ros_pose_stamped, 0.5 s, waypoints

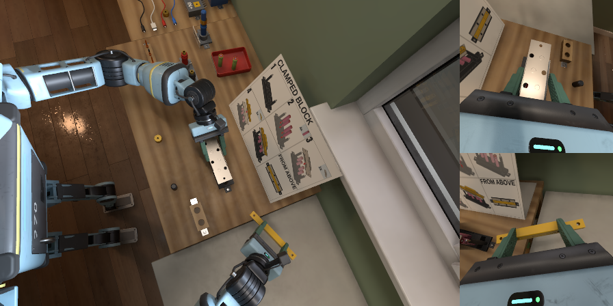R 723 -226 142, 63 41 -66, 54 -84 0, 79. L 601 63 124, 12 -71 -69, -98 -17 1, 49. Base. Camera 517 -154 919, 16 26 -95, 97 -21 11
right_pose: {position: {x: 0.7225, y: -0.2260, z: 0.1421}, orientation: {x: -0.874, y: -0.256, z: -0.396, w: 0.116}}
right_gripper: {position: 0.0788}
left_pose: {position: {x: 0.6009, y: 0.0630, z: 0.1235}, orientation: {x: 0.707, y: -0.590, z: 0.296, w: 0.255}}
left_gripper: {position: 0.0490}
base: {forward: 0.0000, left: 0.0000, turn_left: 0.000}

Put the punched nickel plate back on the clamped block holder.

right_pose: {position: {x: 0.7222, y: -0.2257, z: 0.1422}, orientation: {x: -0.874, y: -0.256, z: -0.397, w: 0.116}}
right_gripper: {position: 0.0688}
left_pose: {position: {x: 0.6153, y: 0.0620, z: 0.1117}, orientation: {x: 0.704, y: -0.593, z: 0.298, w: 0.254}}
left_gripper: {position: 0.0390}
